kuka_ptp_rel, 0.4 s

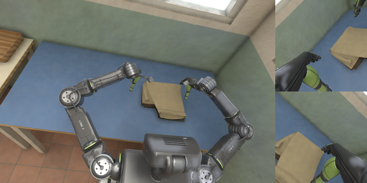R joints 107 48 -79 99 -100 86 -135, 526 -198 208, -3 2 -100, 99 12 -2, 96, tips 15 -13 123, 21 106 124, 4 106 126, -12 106 122, -27 102 104. L joints 112 39 -86 98 85 -79 46, 522 117 209, -2 -1 -100, -96 27 2, 96, tips 15 12 123, 21 -105 124, 4 -106 125, -12 -107 121, -28 -103 103. Torso joints 267. Base. Camera -97 201 983, 58 -11 -81, 7 -98 18

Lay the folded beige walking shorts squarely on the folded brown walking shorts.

R: PTP_REL {A1 3.10, A2 2.27, A3 1.48, A4 8.74, A5 1.49, A6 4.87, A7 7.32}
L: PTP_REL {A1 3.12, A2 8.79, A3 1.43, A4 9.08, A5 3.53, A6 -1.38, A7 -2.10}
